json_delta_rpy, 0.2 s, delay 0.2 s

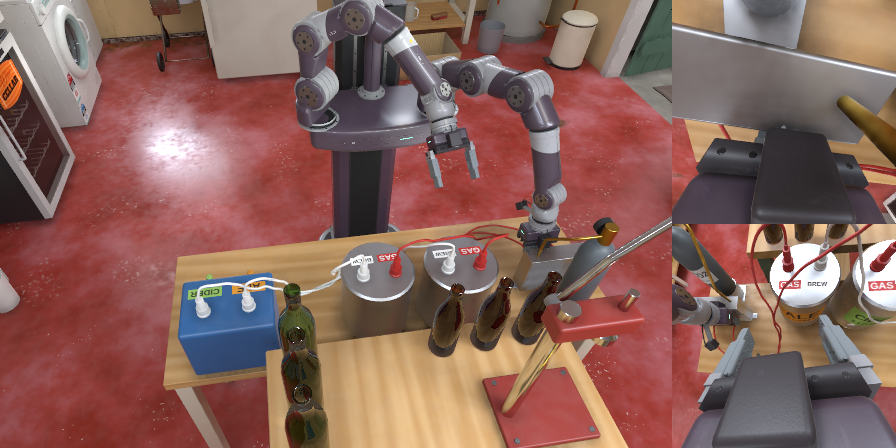R 421 131 1055, 71 13 -70, 19 -98 0, 94. L 512 370 796, 13 1 -99, 0 -100 -1, 17. Base. Camera 1294 -298 1860, -68 9 -72, 14 99 -1

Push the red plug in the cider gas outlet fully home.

{"left": {"position": {"x": -0.4, "y": 0.2, "z": 1.9}, "grip": 0.38}}
